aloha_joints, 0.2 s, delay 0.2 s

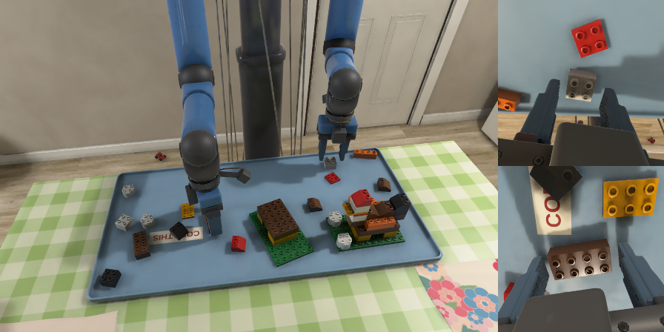R joints -2 8 91 0 -100 80, 473 -199 29, 1 0 -100, -98 -21 -1, 79. L joints -16 -15 120 0 -106 8, 315 144 50, 0 0 -100, -14 -99 0, 46. Torso joints 829. Base. Camera 975 -134 674, -72 5 -69, 10 99 -4
[-0.275, -0.254, 2.092, 0.006, -1.849, 0.137, 0.49, -0.040, 0.147, 1.596, 0.000, -1.751, 1.404, 0.84, 0.829, 0.000, 0.000, 0.000]

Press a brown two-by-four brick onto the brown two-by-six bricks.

[-0.275, -0.254, 2.092, 0.006, -1.849, 0.136, 0.49, -0.040, 0.147, 1.582, 0.000, -1.736, 1.403, 0.41, 0.829, 0.000, 0.000, 0.000]
